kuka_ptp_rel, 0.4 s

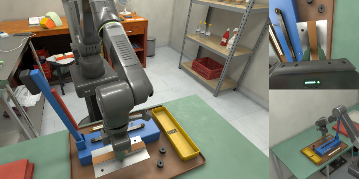R joints -1 52 69 0 59 96, 651 -57 113, -1 0 -100, 100 -9 -1, 25. Torso joints 484. Base. Camera 928 -133 573, -73 35 -59, 44 90 -1

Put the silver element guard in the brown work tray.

PTP_REL {A1 0.46, A2 6.83, A3 -2.12, A4 0.01, A5 -4.72, A6 -0.48}
GRIP(19.7)
